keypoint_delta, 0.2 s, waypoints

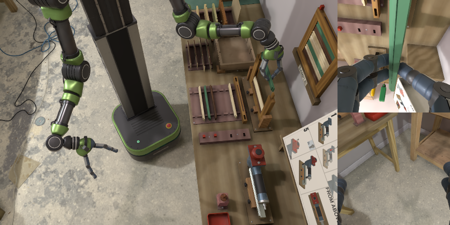R -382 1208 428, 68 56 -48, -61 6 -79, 126, tips 0 -75 146, 12 74 147, -12 74 147. L 407 1096 797, -3 86 -51, 100 5 3, 6, tips 0 12 145, 12 -11 147, -12 -11 147. Base. Camera 1395, -6 87 49, 100 7 0

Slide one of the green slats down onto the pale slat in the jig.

R500500500500500500500500500 L500519500494499499506500499t500481490i500516492m500519491 B500500500
